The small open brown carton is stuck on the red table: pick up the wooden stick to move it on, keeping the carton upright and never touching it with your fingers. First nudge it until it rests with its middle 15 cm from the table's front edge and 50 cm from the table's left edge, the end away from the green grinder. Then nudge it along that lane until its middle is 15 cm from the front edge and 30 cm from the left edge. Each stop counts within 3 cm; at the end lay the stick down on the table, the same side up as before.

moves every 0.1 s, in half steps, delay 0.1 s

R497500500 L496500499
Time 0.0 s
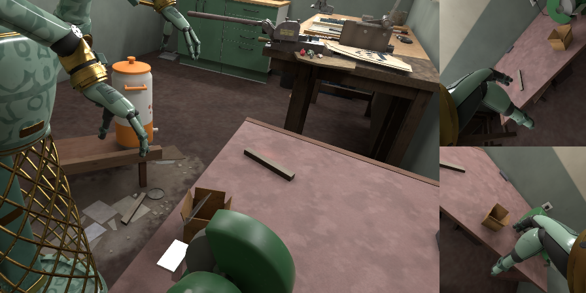C531 R459584380500600499592500461080t513490603i518589604m503590605e409516347 L473563470500600500408500539080t513510603i518411604m503411605e430505435

L498500499
L508502496500504497500
R497500497 L522506490501510493500
L537510484503516487500
L553514477504520483500
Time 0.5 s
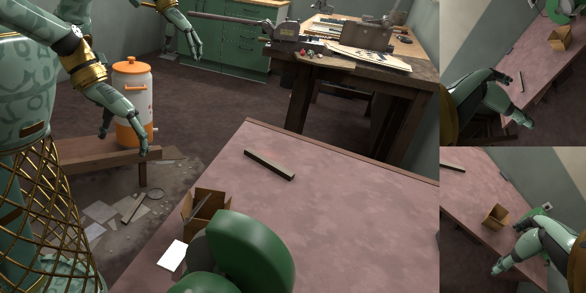C531 R458584380500600499592500461080t513490603i518589604m503590605e409516347 L475563469502600500409502542080t513510603i518411604m503411605e431505436

L568518469502524479500e536516507
L579524459499526473500e543522511
L589528447496528468500
L596530437495528462500
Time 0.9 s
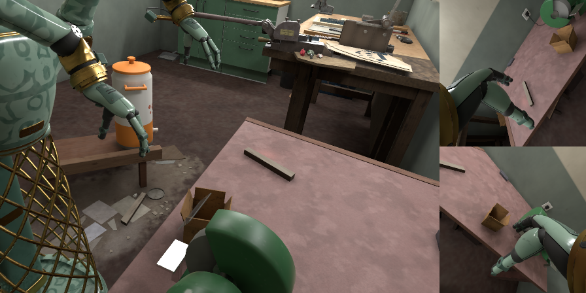C531 R459584380500600499592500461080t513490603i518589604m503590605e409516347 L491568463517599500419514557080t513510603i518411604m503410605e437508438

L598530431492522457500
L597528425486514454500
L596526424480506452500e549542526
L592524431478496452500e547546532
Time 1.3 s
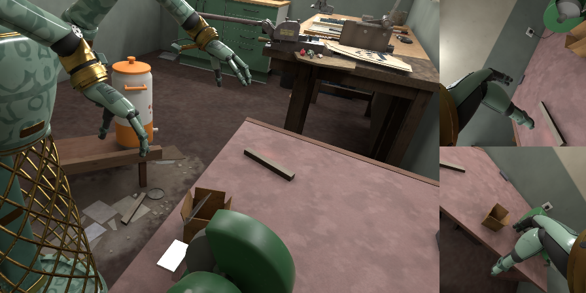C531 R459584380500600499592500461080t513490603i518589604m503590605e409516347 L514574448544589489438539568080t513510603i518411604m503410605e447515441

L585520446474482457500e546552529
L578518464473468464500e543556526
L570522486472456474500e538558530
L560530509470446485500e534562531
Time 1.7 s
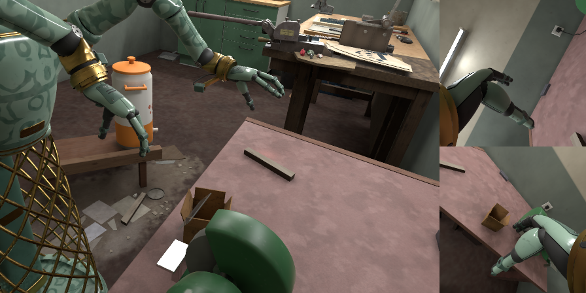C531 R459584380500600499592500461080t513490603i518589604m503590605e409515347 L532578436568571482447565555080t513510603i518411604m503410605e456525447

L549540529469440500500e529562530
L535552545468436513500e524560531
L519564555468438523500e518558531
L505572556466442531500e513556532
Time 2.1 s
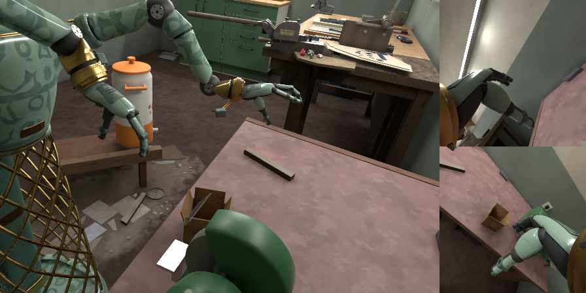C531 R459584380500600499592500461080t513490603i518589604m503590605e409515347 L546587442576565501435576509080t513510603i518411604m503410605e462536454

L494574553465448536500e508554531
L485572545462456539500e505548528
L479564537460462537500e501542527
L478554529459470533500e498536524
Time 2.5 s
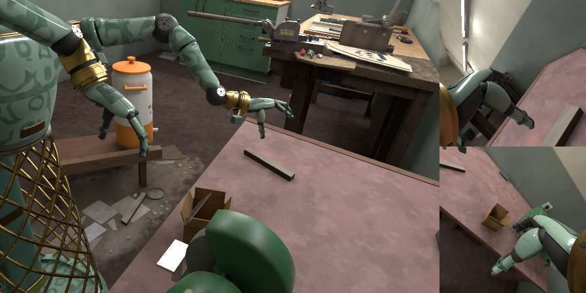C531 R459584380500600499592500461080t513490603i518589604m503590605e409515347 L546602452558581508425557467080t513510603i518411604m503410605e464547462

L479544522460476529500e496534523
L481532516462480523500e495530522
L482524511466484518500e496526517
L487516510471488512500
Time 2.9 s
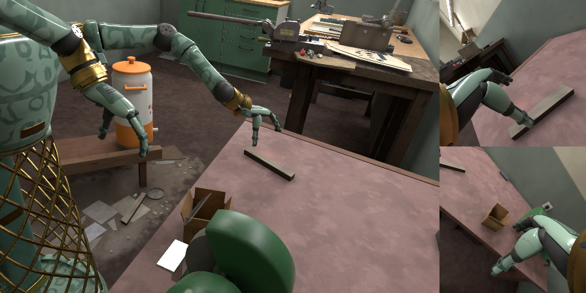C531 R459584380500600499592500461080t513490603i518589604m503590605e409516347 L542615458535593488426520436080t513510603i518411604m503410605e462553468

L489508507477492509500
L492504506484494507500
L493500502490496502500
hold
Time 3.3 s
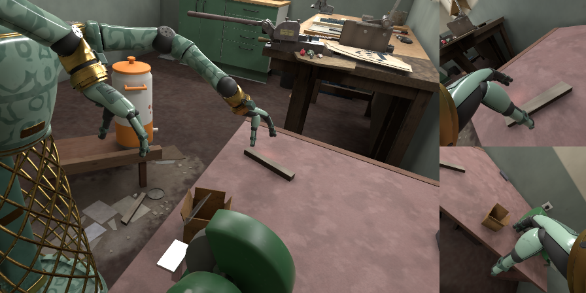C531 R459584380500600499592500461080t513490603i518589604m503590605e409516347 L540618459529592473430501429080t513510603i518411604m503410605e462555471

hold
L494498500500500500500
hold
R495500496 L494502498t500496501i500505501m500505500
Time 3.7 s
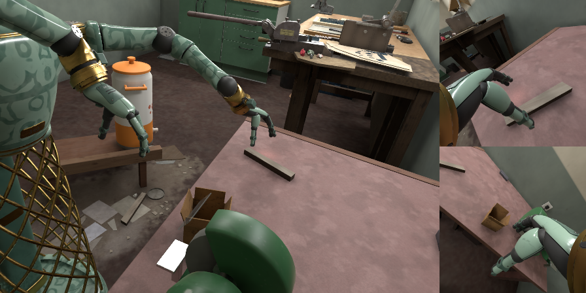C531 R459584380500600499592500461080t513490603i518589604m503590605e409516347 L540618460529591472430500428080t513510603i518411604m503410605e461555471

R490500484 L493516496t500488501i500512501m500512500
R483500467 L490530497t500489501i500513501m500512500
R476500448 L488538495500500500500t500488500i500511500m500512500
R469500432 L490538497t500489500i500511500m500512500
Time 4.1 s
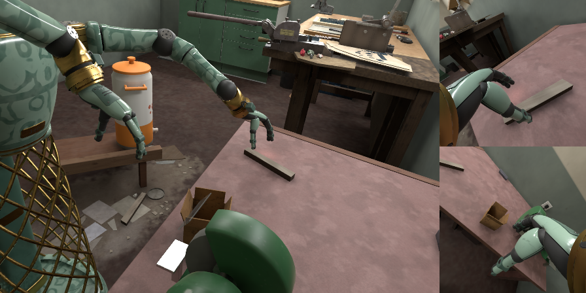C531 R458584378500600499592500461080t513490603i518589604m503590605e407515344 L540620459529591472430500428071t513503605i518420606m503418605e462557470

R466500426 L490534497t500488500i500510500m500511500
R466500432 L491530498t500494500i500503500m500502500
R473500448 L493526499t501483498i500510499m500505499
R482500466 L493520499t500499500i500502500m500501500
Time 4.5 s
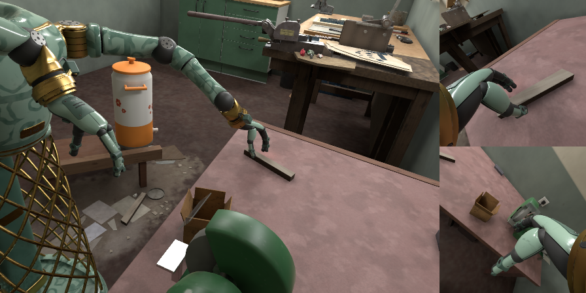C531 R451584362500600500592500461080t513490603i518589604m503590605e396516331 L539629459529591472430500428043t513489605i518433606m504432605e462562468

R490502484 L494510500t501487498i500511498m500508499
R497500495 Lt499505500i500497500m500501500
hold
hold
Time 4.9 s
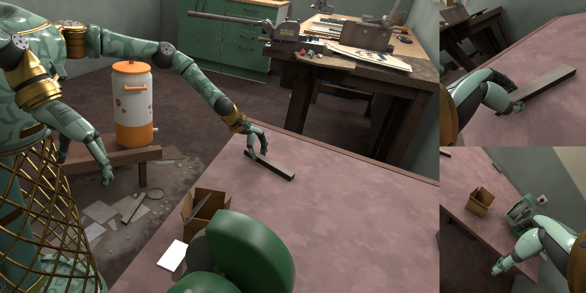C531 R449584357500600499592500462080t513490603i518589604m503590605e393517328 L539632459529591471430500428028t513479604i518441605m504437605e463564466

Li500498500
hold
R496500499 L491496498
R494500498 L490496497
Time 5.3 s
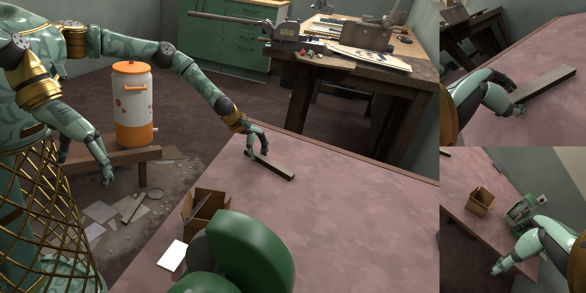C531 R449584357500600499592500461080t513490603i518589604m503590605e393517328 L539632459529591472430500428038t512486604i518435605m504435605e463564466

hold
hold
L493498499
hold
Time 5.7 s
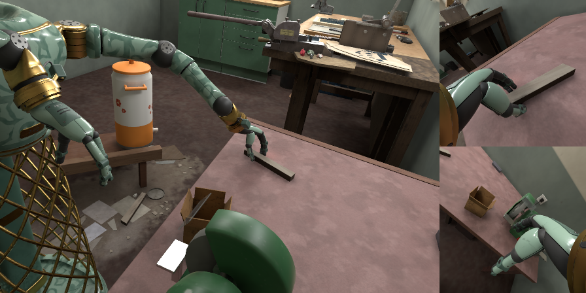C531 R448584357500600499592500461080t513490603i518589604m503590605e392517327 L538632459529591472430500428038t512486604i518435605m504435605e462564467

Lt500498500i500502500m500502500
Lt500495500i500505500m500504500
Lm500504500
Lt500496500i500504500m500504500
Lt500497500i500505500m500504500
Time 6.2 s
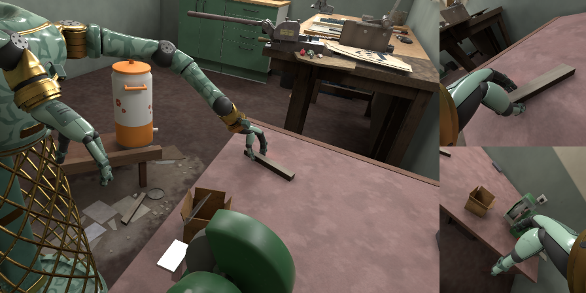C531 R448584357500600499592500461080t513490603i518589604m503590605e392517327 L538632459529591472430500428033t512483604i518438605m504438605e462564467

Lt500497500m500504500
Lt500497500i500505500m500504500
Lt500497500i500505500m500504500
Lt500499500i500501500m500504500
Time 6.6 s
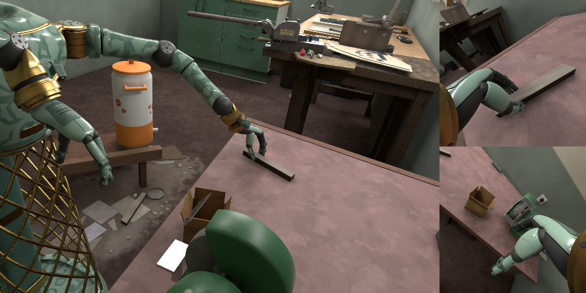C531 R448584357500600499592500461080t513490603i518589604m503590605e392517327 L538632459529591472430500428024t513480604i518443605m504443605e462564467

Lt500501500i500499500m500504500
Lt500497499i500503499m499500500
Lt501487497i500509498m500502499
Lt502479494i499513496m500504498
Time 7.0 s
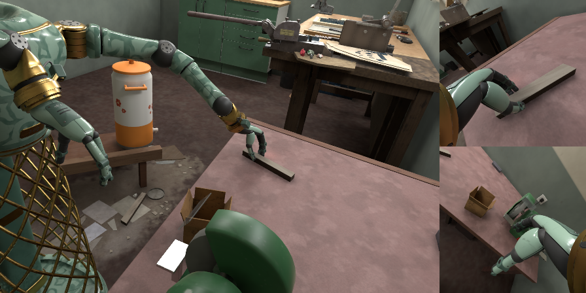C531 R448584357500600499592500461080t513490603i518589604m503590605e392517327 L538632459529591472430500428023t513480604i518445605m503446605e462564467

Lt502478493i499514495m501506497
L493496499i499515495m500507497
L491482498504504498500
L487466497510508498500
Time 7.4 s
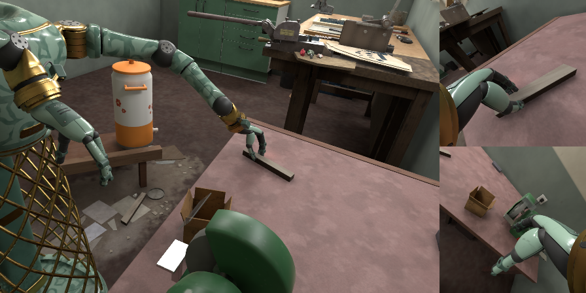C531 R448584357500600499592500461080t513490603i518589604m503590605e392517327 L538632459529591472430500428019t512478604i517446605m504446605e462563467

L482452490515512497500e493472523
L480440483520516496500
L483434477524520494500
L485436469526522494500
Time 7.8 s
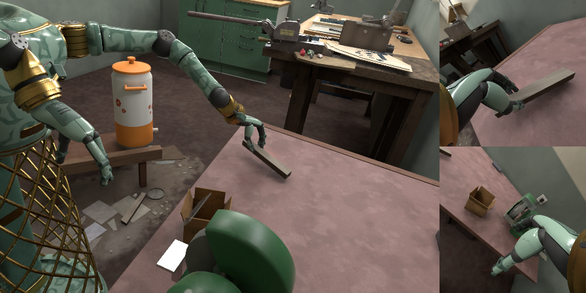C531 R448584357500600499592500461080t513490603i518589604m503590605e392517327 L536623457529593479424509435019t512478604i517446605m503446605e461557472

L486438464528522495500
L486438464528524495500
L483440465528524495500
L483444462529522493500
